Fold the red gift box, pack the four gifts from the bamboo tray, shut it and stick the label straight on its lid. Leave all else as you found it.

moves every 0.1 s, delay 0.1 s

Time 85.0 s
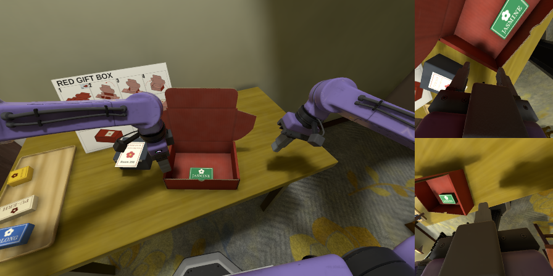C548 R555608331466594499594534499000e627561266 L458614323501600501541501409063e396535269

L424501499499473500500e462507464
L424501499499473501500e465509464
L424501499499473501500
L424502499499473501504
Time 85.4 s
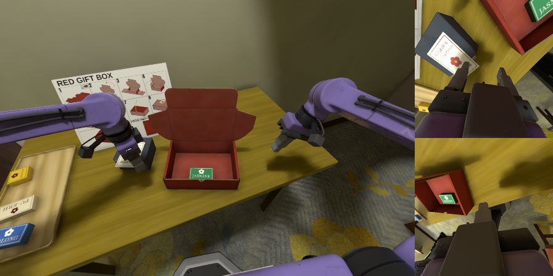C548 R555608331466594499594534499000e627561266 L435614322501600501565500424067e385538257

L424501499500474500500
L424501500500474500500e476515468
L424501500500474500500e478516470
L424502499499473501503e481517474
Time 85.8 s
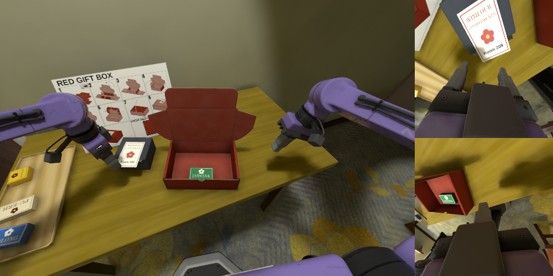C548 R555608331466594499594534499000e627561266 L412614322502600501583499445071e377542247

L423502499499473501500
L423501499499473501500
L423501500499473501500
L423501500500473501504e492512487
